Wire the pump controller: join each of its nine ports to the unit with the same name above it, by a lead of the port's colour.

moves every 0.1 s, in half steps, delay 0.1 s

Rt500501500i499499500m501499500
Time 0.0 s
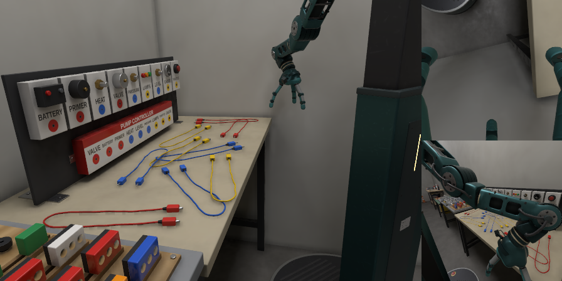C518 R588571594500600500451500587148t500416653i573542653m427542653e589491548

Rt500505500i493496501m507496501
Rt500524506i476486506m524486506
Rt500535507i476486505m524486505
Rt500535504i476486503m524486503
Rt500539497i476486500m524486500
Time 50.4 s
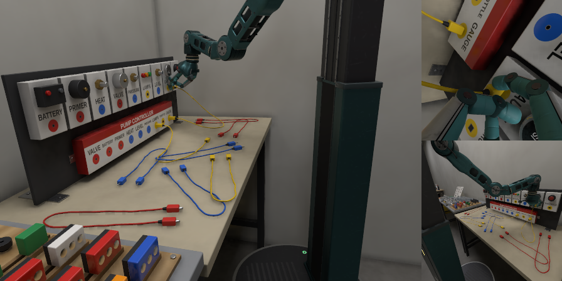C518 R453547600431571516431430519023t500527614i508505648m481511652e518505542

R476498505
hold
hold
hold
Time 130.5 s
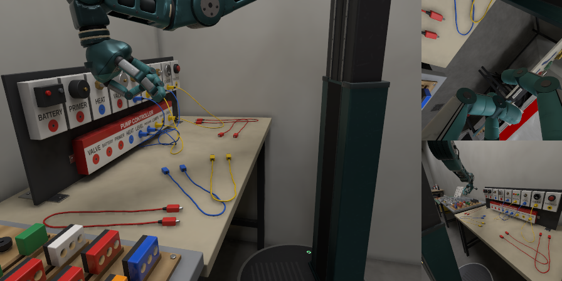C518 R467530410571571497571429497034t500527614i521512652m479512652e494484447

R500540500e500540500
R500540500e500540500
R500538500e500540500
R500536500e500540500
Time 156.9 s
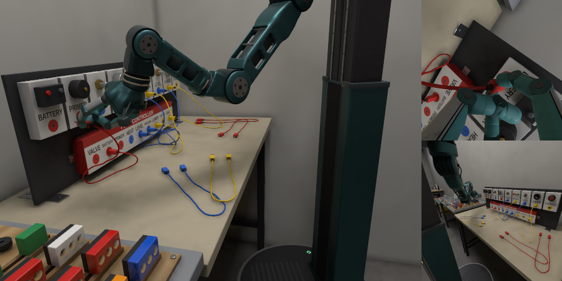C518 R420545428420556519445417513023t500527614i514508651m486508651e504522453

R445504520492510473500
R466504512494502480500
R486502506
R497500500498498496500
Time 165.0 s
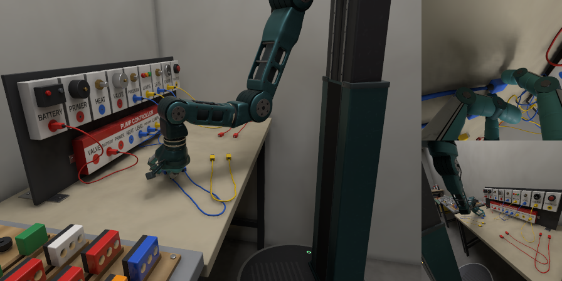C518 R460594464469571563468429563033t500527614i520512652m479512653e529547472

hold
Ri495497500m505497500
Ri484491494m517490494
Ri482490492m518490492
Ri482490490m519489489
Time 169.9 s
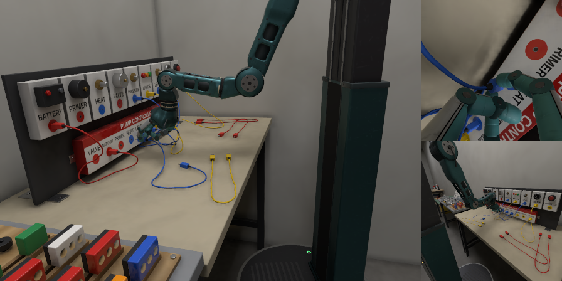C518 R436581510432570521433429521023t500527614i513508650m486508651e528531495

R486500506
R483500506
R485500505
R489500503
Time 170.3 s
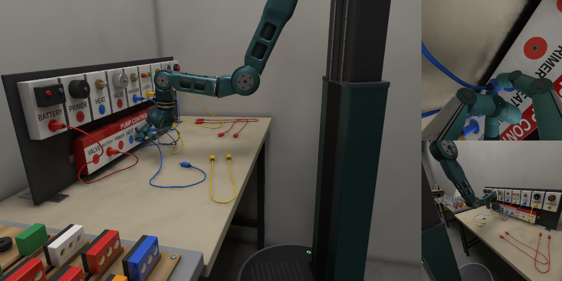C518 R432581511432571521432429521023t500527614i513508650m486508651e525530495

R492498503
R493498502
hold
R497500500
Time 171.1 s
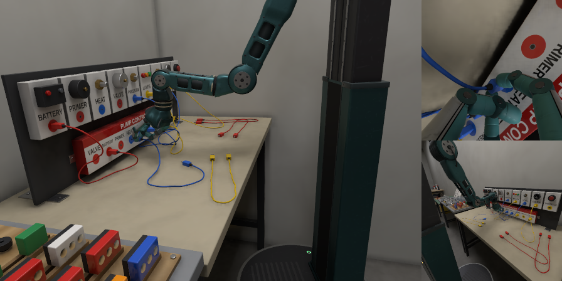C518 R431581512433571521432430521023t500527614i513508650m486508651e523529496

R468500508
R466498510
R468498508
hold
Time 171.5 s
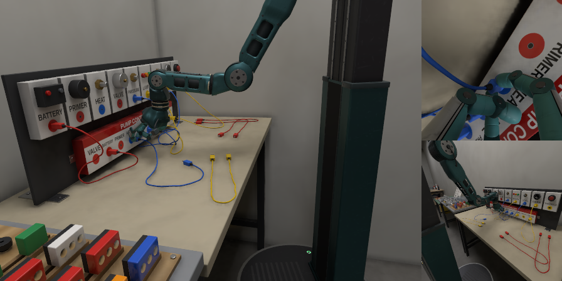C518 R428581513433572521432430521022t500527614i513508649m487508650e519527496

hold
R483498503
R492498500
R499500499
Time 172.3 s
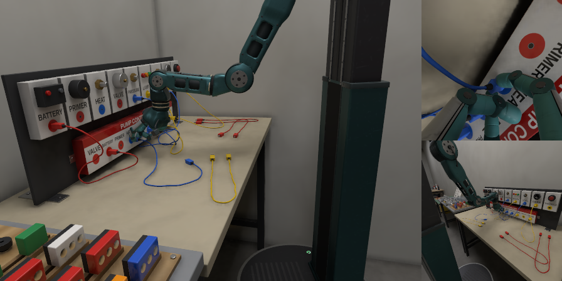C518 R429581513432571521432429521023t500527614i514508650m486508651e521528496

hold
Ri510506499m490506500
Ri509505498m491505498
Ri509505498m491505498
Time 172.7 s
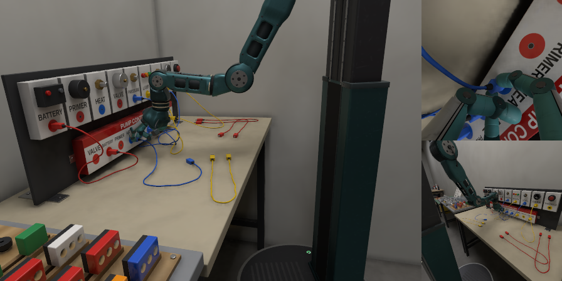C518 R429581512433571521432429521027t500527614i516509649m483510650e521528496

Ri507504501m494504500
Ri501501503m499500502
Ri498499504m502499503
Rm503498502
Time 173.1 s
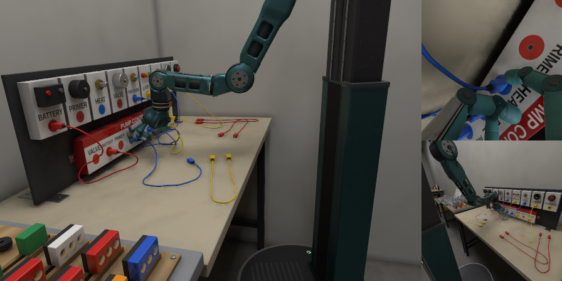C518 R429581512432571520432429521038t500527614i524514650m476514650e522528496

hold
Ri498499501m502499501
hold
hold
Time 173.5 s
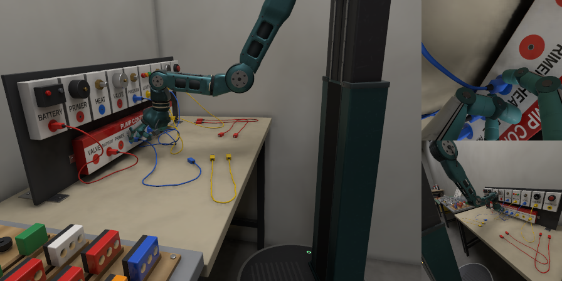C518 R429581512432571521432429521034t500527614i521512652m479512652e522528496

hold
R511496497
R527492492
R546486486
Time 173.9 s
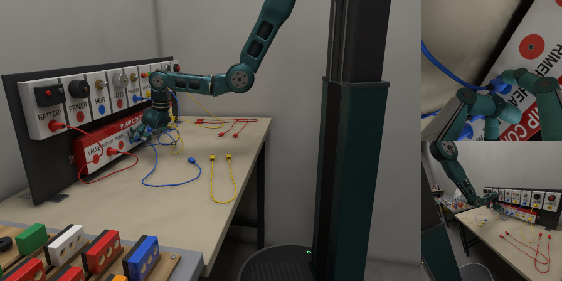C518 R431581512433571520432430521033t500527614i520512653m480512653e524530495

R564482478
R578480469500508500500
R587480461500516500500
R588486453500528500500
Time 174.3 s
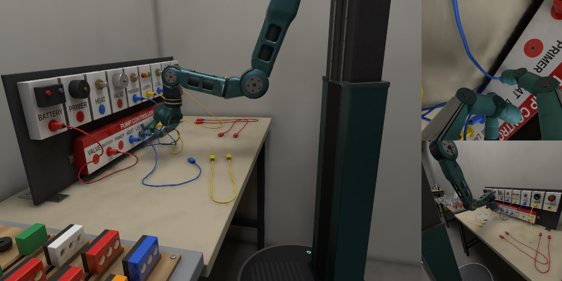C518 R445577507433571523433429524033t500527614i520512653m480512653e539535492

R585490448500538500500
R580494441500546500500
R579498440500552500500
R576502440500556500500
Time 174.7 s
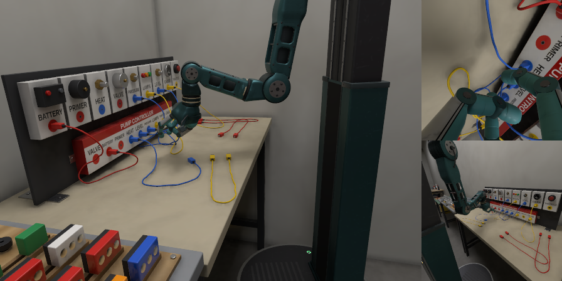C518 R463574495443571541443429542033t500527614i520512653m480512653e550537489

R570506443500554500500
R561516453499546499500
R547524465499534499500
R526526481499520499500
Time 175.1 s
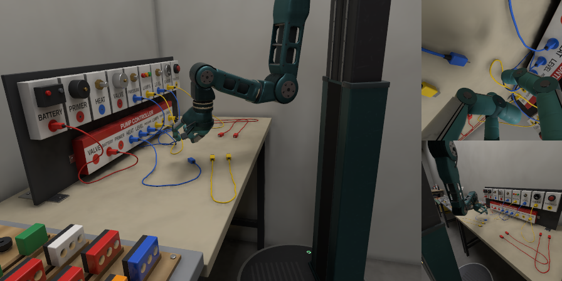C518 R478577485461571559461429559033t500527614i520512653m480512653e553537487

R510522493500508500500
hold
R500504500
hold
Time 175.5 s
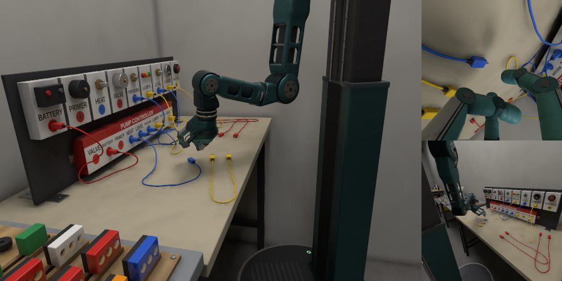C518 R481580483465570562465429561033t500527614i520512653m480512653e553537487

hold
R499508501
R499520501499502499500
R499534501
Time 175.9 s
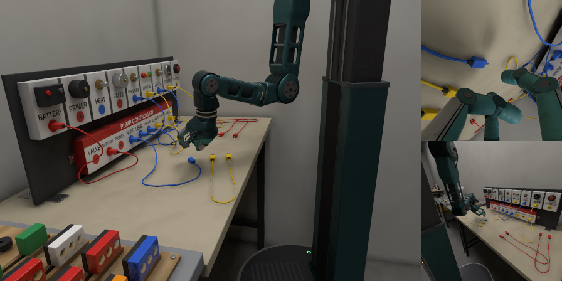C518 R480582483465571561465429561033t500527614i520512653m480512653e553537487

R497544500500502500500
R500548500500502500500
R500542500499502501500
R500530500
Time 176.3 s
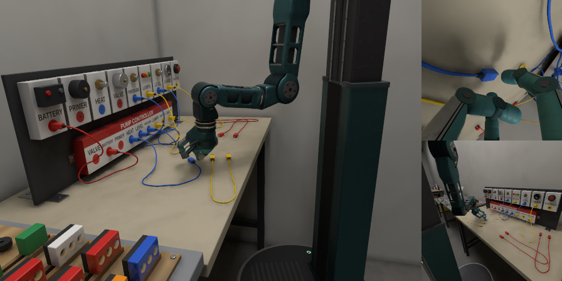C518 R480591483466571562466429562033t500527614i520512653m480512653e553537487

R500518500
R500508500
hold
hold
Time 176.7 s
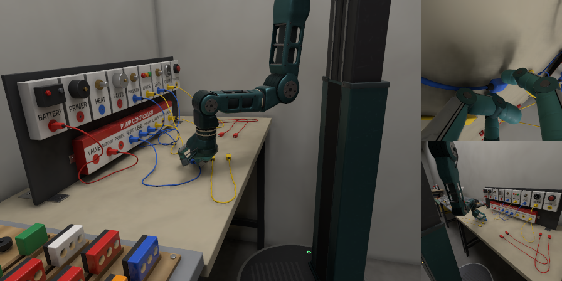C518 R480594483466571562466430562033t500527614i520512653m480512653e553537487

Ri492495500m509495500
Ri482490492m518490492
Ri481489491m519489491
Ri480489488m520489488
Ri481489487m519489487
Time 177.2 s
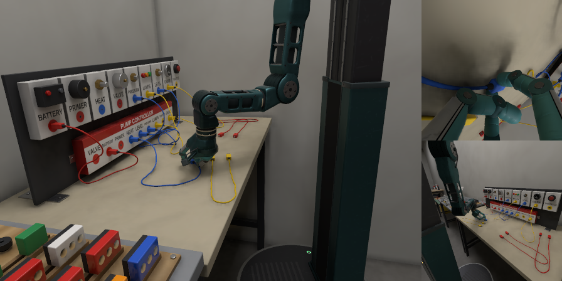C518 R480594483466571562466430562023t500527614i514508652m486508652e553537488

hold
Ri481489488
Rm519489488
hold
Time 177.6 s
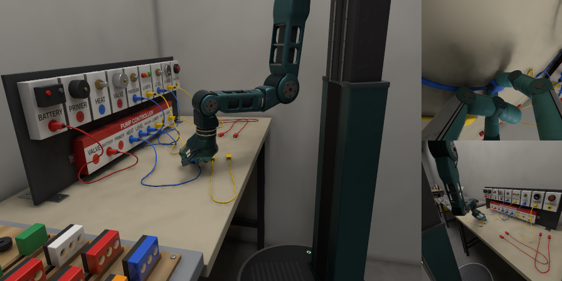C518 R480594483466571562466430562023t500527614i514508651m486508651e553537488

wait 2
R500498500
R500490500e499490499
R500474500e499474499
R500458500e499460499
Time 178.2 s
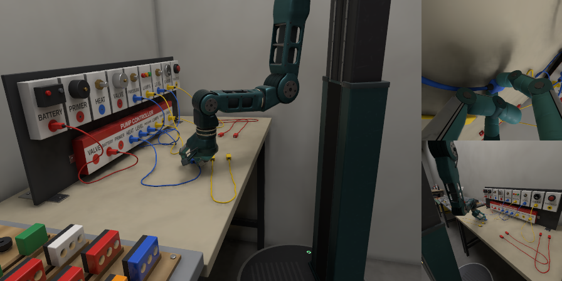C518 R480593483466571562466430562023t500527614i514508651m486508651e553535488

R500452500e499456499
R500456500e499456499
R500466500e499460499
R500482500e499476499
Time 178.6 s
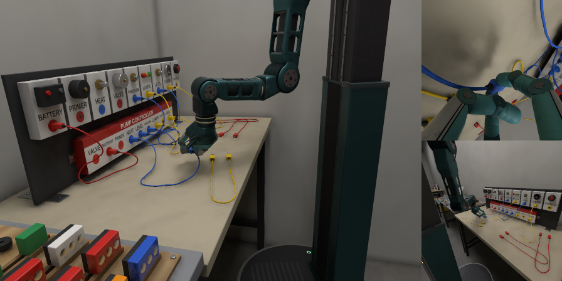C518 R480583483466571562466430562023t500527614i514508651m486508651e553526488

hold
hold
R500500500
hold
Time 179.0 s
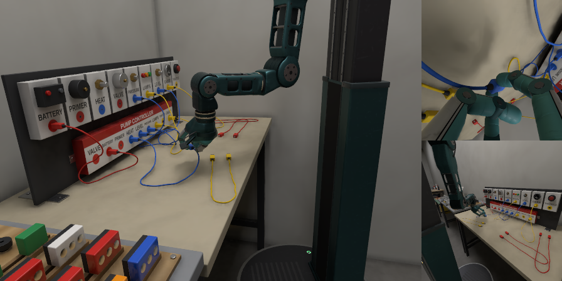C518 R480582483466571562466430562023t500527614i514508651m486508651e553525487

hold
R493492499500496500500
R481482496500490500500
R463468493500482500500
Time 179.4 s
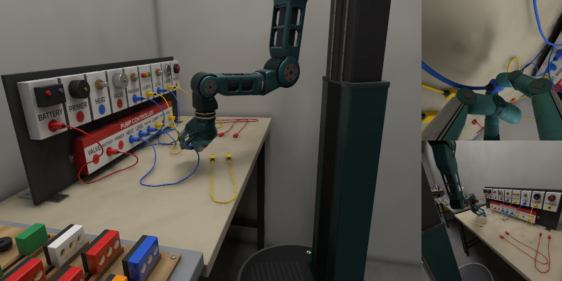C518 R479581483465571561465430562023t500527614i514508651m486508651e552525487

R447454492500472500500
R435442488501464499500
R426434485501460499500
R422430487501458501500
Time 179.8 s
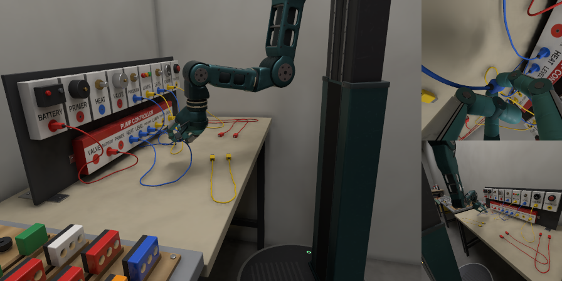C518 R467570480453571552452430552023t500527614i514508651m486508651e545523485

R420430488501458501500
R420434488500458500500
R419436490500460500500
R416442495501464501500
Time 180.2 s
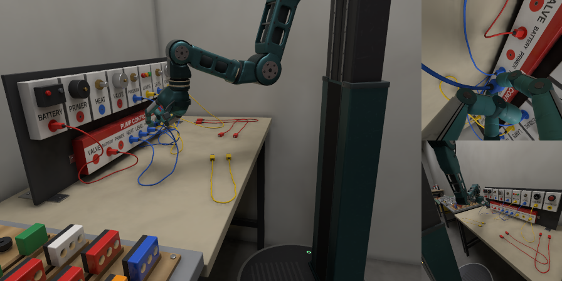C518 R450556477439571535438430535023t500527614i514508651m486508651e533520483

R412450500501470501500
R417466507500478500500
R428480512500488500500
R448490511500494500500
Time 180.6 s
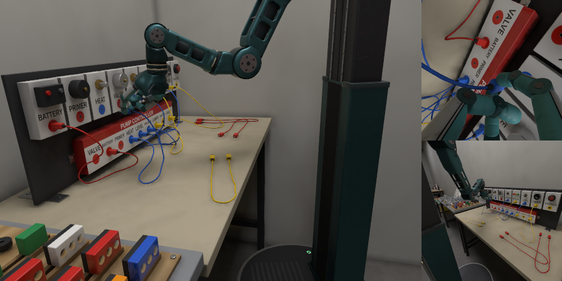C518 R431547478433571522433429522023t500527614i514508651m486508651e518514482

R468496508
R485498505
hold
hold
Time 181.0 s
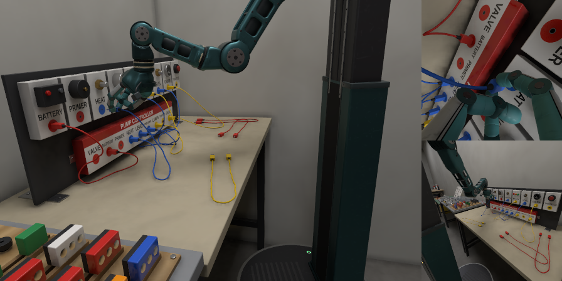C518 R425546479433571521432429521023t500527614i514508651m486508651e514511482

hold
hold
R496502502
R492502503
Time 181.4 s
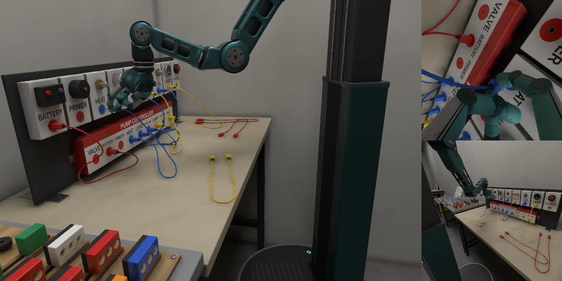C518 R425546479432571521432429521023t500527614i514508651m486508651e514511482

R487502505
R485500505
R485498505
R485498505
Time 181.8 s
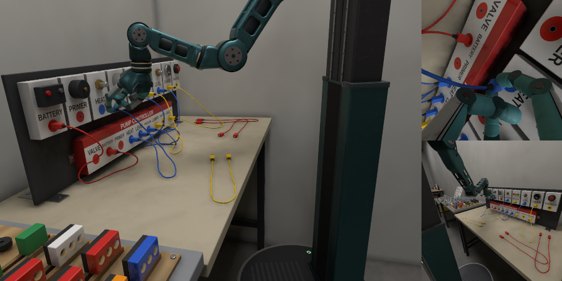C518 R422546480432571521432429521023t500527614i514508651m486508651e512510482

R487500505
R492500503
hold
hold
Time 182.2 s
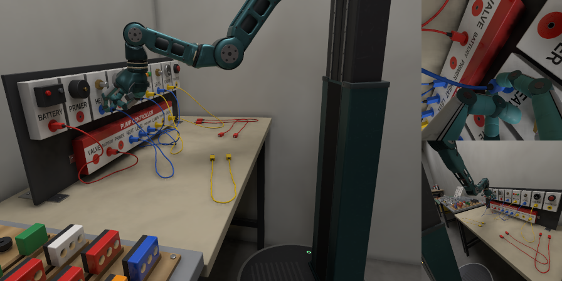C518 R420546481433571521432429521023t500527614i514508651m486508651e510509483

R483500503
R471500508
R466498510
R465498511
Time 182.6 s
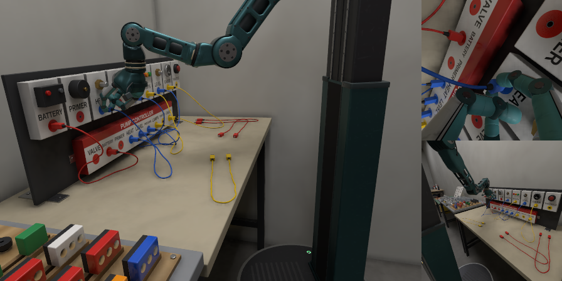C518 R418546481433571521432430521022t500527614i514508651m487508651e508507483

R469500509
hold
hold
hold
R482498505
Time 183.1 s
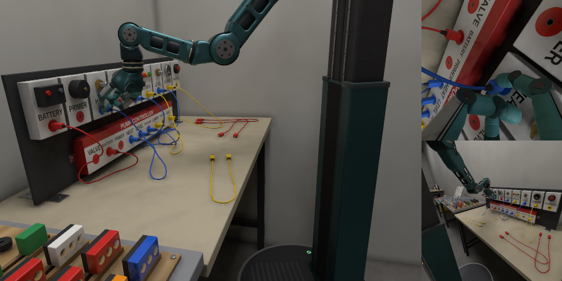C518 R417546482433571521432430521022t500527614i513508650m486508650e507506483

R490498502
R497498500
R504498498
R504498498
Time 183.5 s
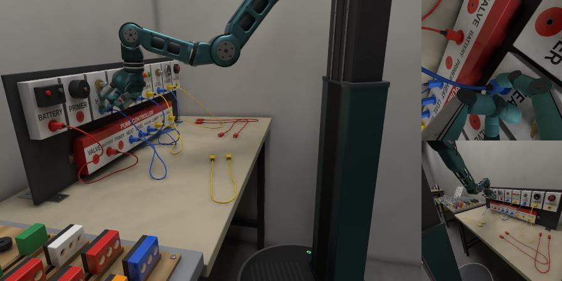C518 R418546481433571521432429521023t500527614i514508651m486508651e508507483

hold
hold
Ri499499498m501499498
Ri510506499m490506499
